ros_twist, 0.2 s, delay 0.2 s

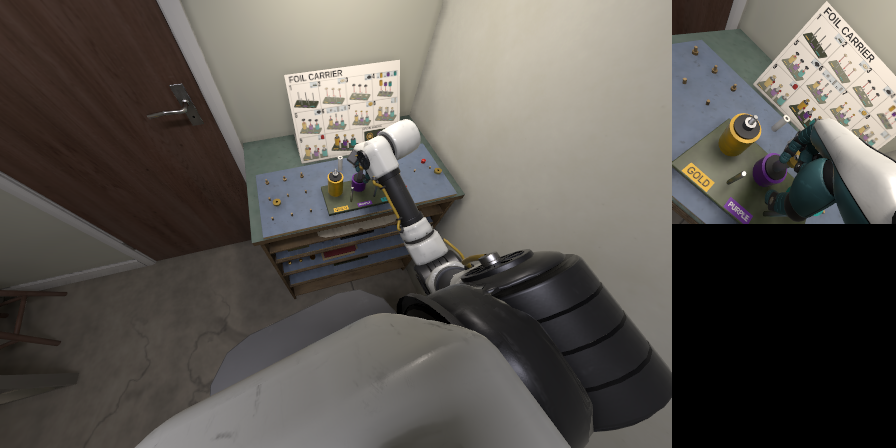R 482 -321 138, 0 0 -100, 100 -1 0, 23, tips 15 19 125, 16 69 125, 6 44 74, -10 40 66, -21 39 60. Base. Camera 56 -32 672, 47 -22 -86, -42 -91 0

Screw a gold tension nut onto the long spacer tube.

twist: {linear: {x: 0.015, y: -0.051, z: 0.002}, angular: {x: 0.00, y: 0.00, z: 0.00}}
gripper: {position: 0.028}
thumb: {thumb_x: 0.000, thumb_y: 0.000, thumb_z: 0.000}
index: {index_x: 0.002, index_y: 0.005, index_z: 0.001}
middle: {middle_x: 0.000, middle_y: 0.000, middle_z: 0.000}
ring: {ring_x: 0.000, ring_y: 0.000, ring_z: 0.000}
little: {little_x: 0.000, little_y: 0.000, little_z: 0.000}
cmd_vel: {linear: {x: 0.000, y: 0.001}, angular: {z: 0.00}}
